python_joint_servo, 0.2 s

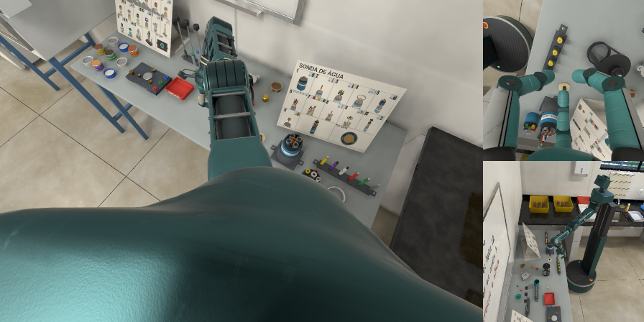R joints -22 68 16 28 -110 50, 561 243 1058, 2 -3 -100, 91 -41 3, 29, tips 0 -23 152, 20 11 153, -20 11 152. Torso joints 818. Base. Head 15 67. Camera 86 15 1689, 38 10 -92, 25 -97 0
arm.servo_j([-0.386, 1.183, 0.271, 0.491, -1.923, 0.878])
arm.gripper.move(0.029)
arm.move_thumb(0.000, -0.023, 0.152)
arm.move_index(0.020, 0.011, 0.153)
arm.move_middle(-0.020, 0.011, 0.152)
torso.move(0.818)
base.move(0.000, 0.000, 0.000)
head.move(0.254, 1.163)

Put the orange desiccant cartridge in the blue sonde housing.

arm.servo_j([-0.332, 1.050, 0.449, 0.533, -1.888, 1.004])
arm.gripper.move(0.030)
arm.move_index(0.020, 0.012, 0.153)
arm.move_middle(-0.020, 0.012, 0.153)
